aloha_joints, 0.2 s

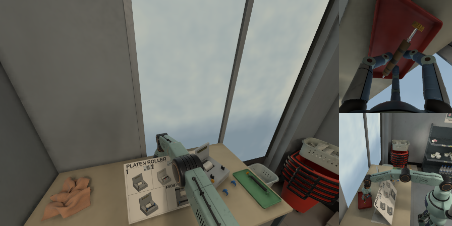R joints -6 71 35 1 59 -8, 746 85 896, 19 5 -98, 95 23 19, 31, tips 0 -16 148, 23 14 147, -24 14 146. Torso joints 322. Base. Camera 57 187 1609, 89 -23 -39, -25 -97 0
[-0.104, 1.247, 0.612, 0.023, 1.024, -0.146, 0.22, 0.000, -0.016, 0.148, 0.023, 0.014, 0.147, -0.024, 0.014, 0.146, 0.322, 0.000, 0.000, 0.000]

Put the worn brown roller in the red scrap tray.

[-0.104, 1.272, 0.607, 0.023, 1.004, -0.146, 0.11, 0.000, -0.011, 0.146, 0.023, 0.011, 0.146, -0.024, 0.012, 0.146, 0.322, 0.000, 0.000, 0.000]
